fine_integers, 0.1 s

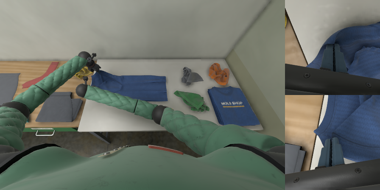R 636 416 910, 53 21 -82, 37 -93 0, 2. L 841 398 906, 23 -12 -96, -47 -88 0, 2. Base. Head 0 58. Camera 134 12 1674, 52 -1 -85, 0 -100 1
63647,41583,91000,-28421,-5426,-8888,230,84134,39789,90640,29626,-7372,3970,179,0,0,0,7,10130

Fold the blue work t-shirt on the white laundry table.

63641,39090,93971,-28422,-5402,-8887,0,84134,37495,93390,29631,-7386,3954,0,-3,-9,0,19,10126
